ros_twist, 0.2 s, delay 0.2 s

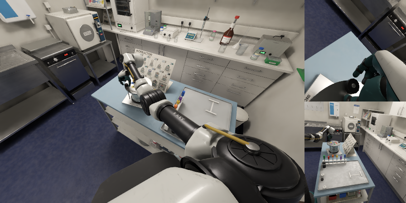R 683 -104 183, 0 0 -100, 66 75 0, 24, tips 15 20 125, 15 73 126, 6 44 74, -10 40 66, -21 39 59. Base. Head -25 50. Camera 63 -35 688, 58 -27 -77, -42 -91 0

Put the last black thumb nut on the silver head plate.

twist: {linear: {x: -0.091, y: -0.042, z: 0.087}, angular: {x: 0.00, y: 0.00, z: 0.23}}
gripper: {position: 0.028}
thumb: {thumb_x: 0.000, thumb_y: 0.000, thumb_z: 0.000}
index: {index_x: 0.000, index_y: 0.000, index_z: 0.000}
middle: {middle_x: 0.000, middle_y: 0.000, middle_z: 0.000}
ring: {ring_x: 0.000, ring_y: 0.000, ring_z: 0.000}
little: {little_x: 0.000, little_y: 0.000, little_z: 0.000}
cmd_vel: {linear: {x: 0.000, y: 0.000}, angular: {z: 0.00}}
head: {pan: 0.00, tilt: 0.00}
